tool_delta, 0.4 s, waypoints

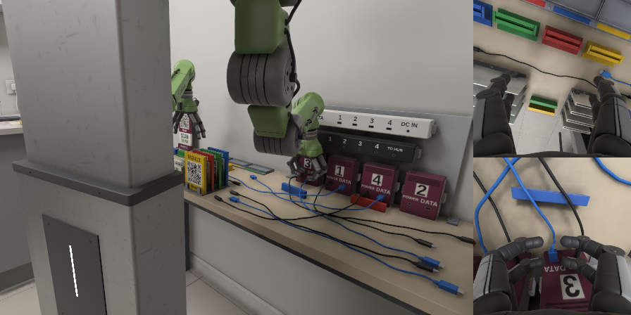R 254 323 956, 10 98 15, -70 -3 71, 23, tips 18 -19 131, 18 20 130, -18 21 131, -18 -19 130. L -207 225 1204, 0 100 2, 89 1 -46, 126, tips 18 74 147, 18 -74 147, -18 -74 147, -18 74 147. Base. Camera 367, 1 26 97, 100 -2 0

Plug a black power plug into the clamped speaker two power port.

R583386462509517551499t500500500i500500500m500498500r500500500 L500500500 B500500500
